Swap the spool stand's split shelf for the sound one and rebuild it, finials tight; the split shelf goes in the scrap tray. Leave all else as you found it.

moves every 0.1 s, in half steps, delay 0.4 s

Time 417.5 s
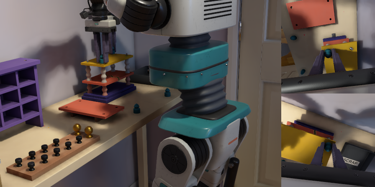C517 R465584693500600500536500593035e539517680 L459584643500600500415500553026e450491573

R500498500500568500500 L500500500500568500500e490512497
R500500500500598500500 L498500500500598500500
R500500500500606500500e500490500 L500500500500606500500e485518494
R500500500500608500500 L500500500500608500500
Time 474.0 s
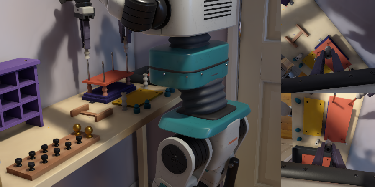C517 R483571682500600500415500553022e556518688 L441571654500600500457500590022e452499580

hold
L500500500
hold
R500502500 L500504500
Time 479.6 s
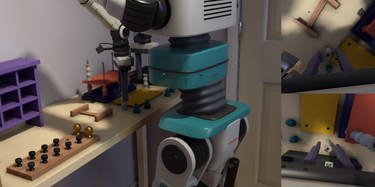C517 R504616686500600500415500553052e578537690 L481616613500600500478500598052e444498572

R500500500500500500460 L500500500500500500460
R500500500500500500460 L500500500500500500460
hold
R500500500500500500460 L500498500500500500460
R500500500500500500478 L500498500500500500477
R500498500
R500490500 L500492500
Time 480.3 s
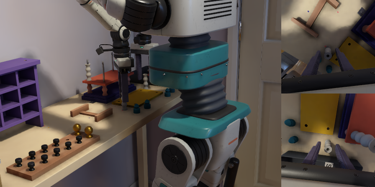C517 R504617686500600500415500553042e578537690 L481617613500600500478500598044e444499572

R500476500e502486502 L498476500
R498442500e501472504 L498446502
R496410499e497460506 L497418508
R488392500 L490402515e501450464
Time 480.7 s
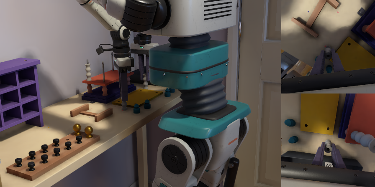C517 R504617686500600500415500553022e578537690 L481617613500600500478500598022e444498572

R481384504 L483398522
R469384508 L475400535
R456390508 L468406542
R442398512 L460412553
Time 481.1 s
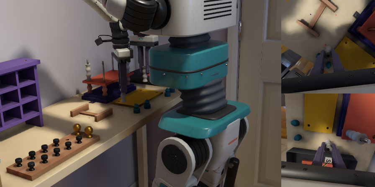C517 R503605686499600500415499553022e578531691 L480606614500600500478500598022e444492567

R427410514 L455418561
R409426516 L451426566e518494519
R401444519 L448436568
R409470518 L455454561
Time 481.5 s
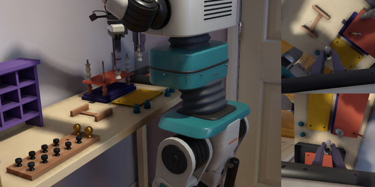C517 R496579687500600500415500553022e571522691 L475583621501600500478500598022e443485561

R423496516 L465476550502500502500
R448528513 L477508533
R472550510 L485534518
R489550505 L493538509
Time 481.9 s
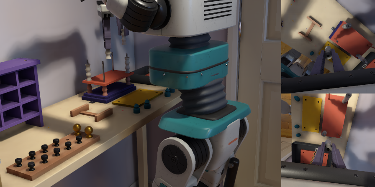C517 R477562691501600499415501553022e549513685 L464566635501600499478501598022e446484564

R498534502 L500528502
R500516500 L502516498
R500506500
hold
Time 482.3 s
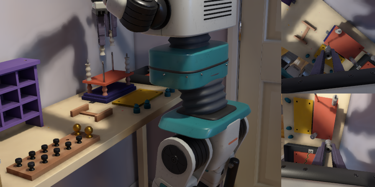C517 R465566693500600500415500553022e537514678 L459567643500600500478500598022e448488570

hold
R502502502 L500502502
R502504502e504492501 L500504502
R502510500e502498500 L500510500e504498503
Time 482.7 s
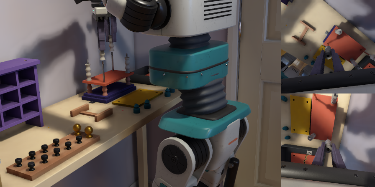C517 R465571693500600500415500553022e538517679 L459571643500600500478500598022e447490570

R500514500 L500514500
L500510500
hold
L500500500
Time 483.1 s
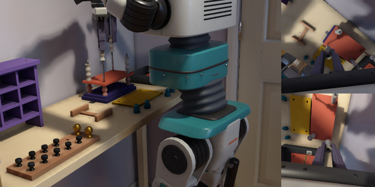C517 R465572693500600500415500553022e538516679 L459571644500600500478500598022e447491570

hold
R500502500 L500502500
R500512500 L500510500
R500526500 L500524500
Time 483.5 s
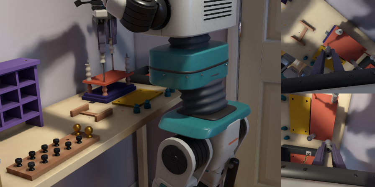C517 R465573693500600500415500553022e538517679 L459573643500600500478500598022e447491571

R500548502 L500548500
R500566502 L500568500
R500574500 L500574502
R500572500 L500570500e498528514
R500552500 L500552500
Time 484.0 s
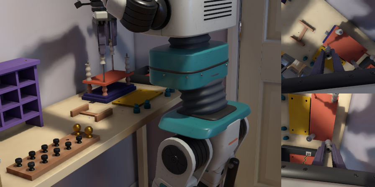C517 R465576693500600500415500553022e538518680 L459576643500600500478500598022e447492571

R500530500 L500530500
L500512500
R500502500
L500500500
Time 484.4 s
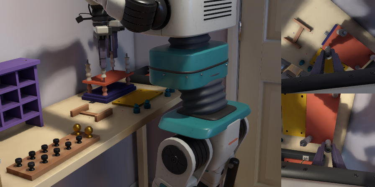C517 R465592693500600500415500553022e539526680 L459591644500600500478500598022e446499574

hold
R500502500500500500530 L500500500500500500530
hold
hold
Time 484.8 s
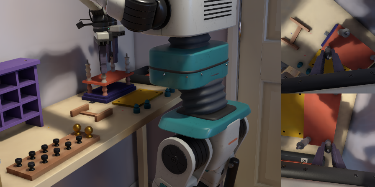C517 R465595693500600500415500553022e539528680 L459596644500600500478500598022e446501575

hold
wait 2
R500496500 L500498500
R500486500 L500488500
R500470500 L500474500500506500500
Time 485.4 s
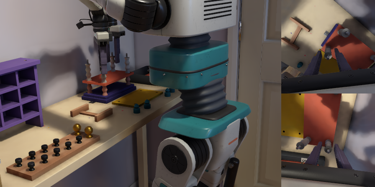C517 R465596693500600500415500553052e539528680 L459596644500600500478500598052e446501575

R502434498e502462502 L501450496500534500500e497492495
R509400495 L505430493500560500500e496472481
R526384489 L513432482500568500500e495464477
R545390484 L522448473500566500500e491470475
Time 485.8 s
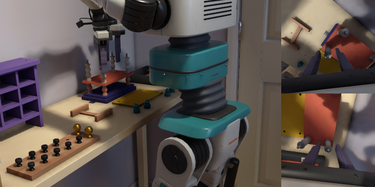C517 R465594693500600500415500553052e539528680 L459594644500600500479500598052e446500574

R568426477498500500500 L532482460500564500500
R587468470498500500540 L537512451500566502540
R602514463498500500540 L539536449500574502540
R608550462498500498540 L539552451498580500540e482518485
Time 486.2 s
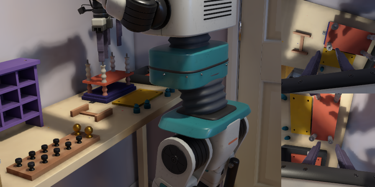C517 R469572692499600500415499553052e542517681 L461580641500600500522500598052e445495570

R600578463496500497540 L537564455498582500540e483528494
R587598468496500499525 L529570462500582500528e484536500
R570612473 L522578471500582500500e487544506
R555620479 L519582476500582500500e490550511
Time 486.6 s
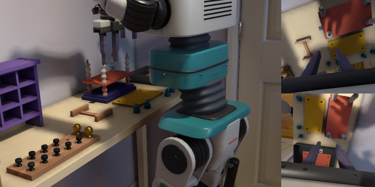C517 R489568685498600500415498553058e560516688 L469584630499600501570500572056e440494564

R538628485 L515584482500582500500e492550511
R526628489 L510584487500580500500e496552514
R515618494498498500500 L507578493500574500500e500546514
R508600499 L503568496500564500500e502540512
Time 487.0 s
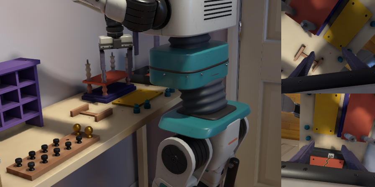C517 R507590678498600499415499553094e580525691 L475600622499600502599500516095e437502564

R502564500 L500546500500538500500
R500528500 L500522500502514500500
L498508500502502500500
R500502498
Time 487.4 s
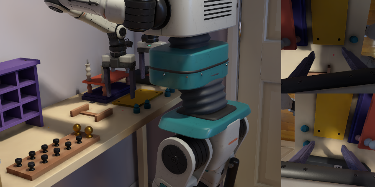C517 R512617677499600498415500552094e585535690 L477618620501600501591500458095e436513567

hold
R500500500
R500500500 L500500500
R500508500 L500508500
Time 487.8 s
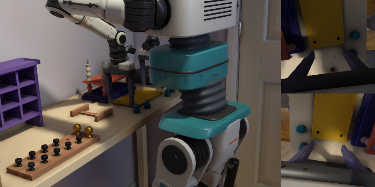C517 R512623677499600498415500552094e585538689 L477623620501600502585500447095e436517568

R500516500 L502516500
R500520500 L502520500
R500520502 L500520500
L500512500
L500504500
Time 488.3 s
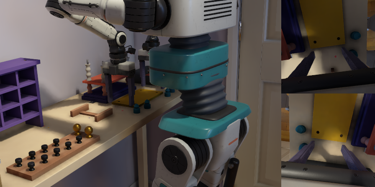C517 R512624676499600498415500552094e585539689 L477624620501600502585500448095e436518568

R500500500
hold
R500500498
R495500491 L505500507
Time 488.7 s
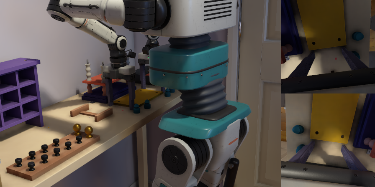C517 R512628677499600498415500552094e584540689 L477627620501600502585500448095e437520569

R492500485 L508500513
R494500487 L509500511
R495500493
R495500493 L505500507
R495498493 L505498507
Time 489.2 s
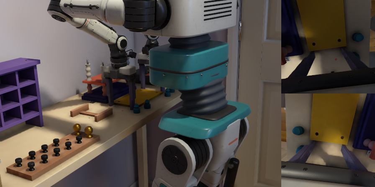C517 R511628675499600498415500552094e584541689 L478628621501600502585500448095e437520570

R495488493 L505488507
R495474493 L505474507
R495456493 L505454507e497470494
R495440493 L503438508502500498500e494460487
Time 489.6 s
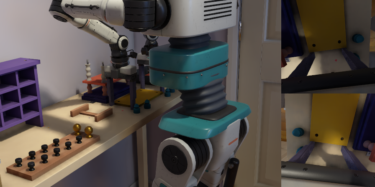C517 R511628675500600499415500552094e583541689 L478628621500600501585500448095e438521571

R493432495 L503430508e494460485
R493428495 L501426508e496456483
R491426495 L499424510
R490426497 L499426510
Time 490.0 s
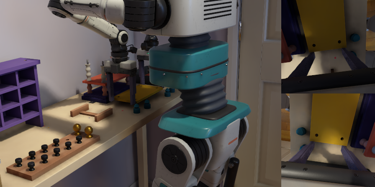C517 R511621675500600499415500552094e583539689 L478621621500600501585500448095e438517570

R488426498 L496426514
R484426500e492470503 L494426513
R482428502e488470502 L490426515
R479428503e483470504 L487426518
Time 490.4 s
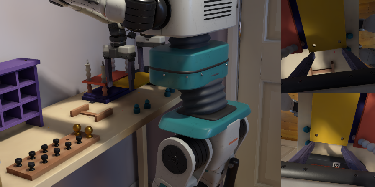C517 R510605675500600499415500552093e584533690 L478605622500600501585500448095e437508567

R475430505 L483428520e502474482
R471430506 L481430522e502472486
R466432512 L476432525e502474488
R462440513 L472438528e503484492
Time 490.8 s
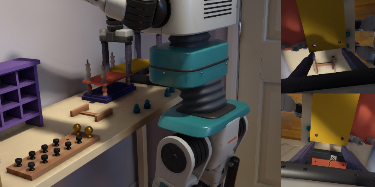C517 R508589677500600499415500552094e582527691 L475589623500600501585500448095e436500563

R455444518 L463442531e505488497
R449450521 L457450536e504492501
R442462524 L452462540e505498507
R438472528 L448472541e505504511
